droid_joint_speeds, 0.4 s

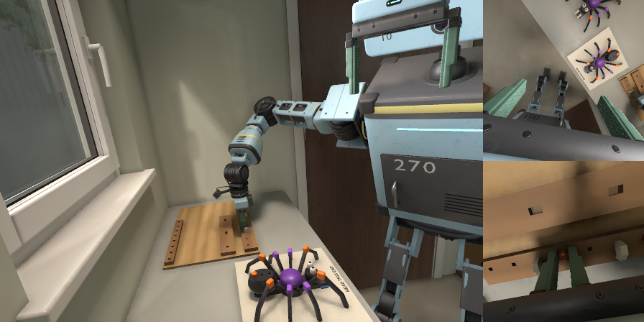R joints 69 103 -80 112 86 -54 53, 277 -559 795, -1 1 -100, -66 -75 0, 17. L joints 148 0 -75 65 -64 115 -104, 431 -33 1272, 0 0 -100, 0 -100 0, 110. Torso joints 419. Base. Camera 888 70 1290, -69 -68 -27, -67 73 -12

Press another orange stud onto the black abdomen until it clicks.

[0.01, 0.02, 0.01, 0.01, 0.01, -0.02, 0.00, 1.00, 0.00, 0.00, 0.00, 0.00, 0.00, 0.00, 0.00, 0.00, 0.000, 0.000, 0.000, 0.000]
